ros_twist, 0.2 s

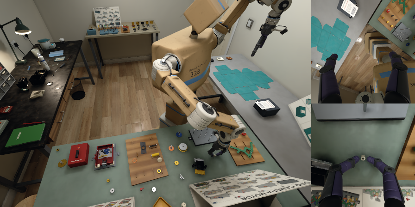R 416 -212 22, 0 0 -100, 63 78 0, 18, tips 0 -17 146, 0 17 147. L 298 282 478, 0 0 -100, 0 -100 0, 126, tips 0 75 146, 0 -74 147. Base. Camera 436 -757 888, -48 51 -71, 73 68 -1

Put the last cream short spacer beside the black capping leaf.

right_twist: {linear: {x: 0.002, y: -0.001, z: -0.017}, angular: {x: 0.00, y: 0.00, z: 0.00}}
right_gripper: {position: 0.018}
right_thumb: {thumb_x: 0.000, thumb_y: 0.000, thumb_z: 0.000}
right_index: {index_x: 0.000, index_y: 0.000, index_z: 0.000}
left_twist: {linear: {x: 0.000, y: 0.000, z: 0.000}, angular: {x: 0.00, y: 0.00, z: 0.00}}
left_gripper: {position: 0.126}
left_thumb: {thumb_x: 0.000, thumb_y: 0.000, thumb_z: 0.000}
left_index: {index_x: 0.000, index_y: 0.000, index_z: 0.000}
cmd_vel: {linear: {x: 0.000, y: 0.000}, angular: {z: 0.00}}
